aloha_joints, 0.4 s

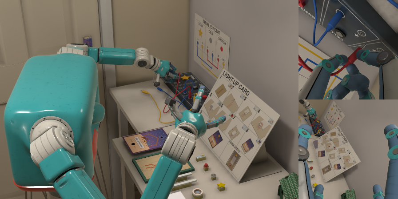R joints 36 46 8 118 106 -66 78, 438 -194 432, 32 94 -11, 94 -33 -12, 126, tips 0 -73 123, 72 0 123, 0 72 123, -72 0 123. L joints -14 70 7 91 47 -31 25, 443 693 97, 76 29 -59, -58 -13 -81, 0, tips 0 25 123, 10 0 126, 0 17 79, -6 0 123. Torso joints 459. Base. Camera 290 -1390 1159, 1 87 -50, 100 -2 -2
[-0.240, 1.217, 0.116, 1.585, 0.817, -0.546, 0.432, 0.00, 0.000, 0.025, 0.123, 0.010, 0.000, 0.126, 0.000, 0.017, 0.079, -0.006, 0.000, 0.123, 0.631, 0.808, 0.133, 2.059, 1.843, -1.145, 1.354, 1.00, 0.000, -0.073, 0.123, 0.072, 0.000, 0.123, 0.000, 0.072, 0.123, -0.072, 0.000, 0.123, 0.459, 0.000, 0.000, 0.000]

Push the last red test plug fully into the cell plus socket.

[-0.184, 1.079, 0.184, 1.578, 0.720, -0.605, 0.590, 0.00, 0.000, 0.025, 0.123, 0.002, 0.000, 0.122, 0.000, 0.017, 0.080, 0.002, 0.000, 0.120, 0.630, 0.807, 0.133, 2.059, 1.843, -1.145, 1.354, 1.00, 0.000, -0.073, 0.123, 0.072, 0.000, 0.123, 0.000, 0.072, 0.123, -0.072, 0.000, 0.123, 0.459, 0.000, 0.000, 0.000]
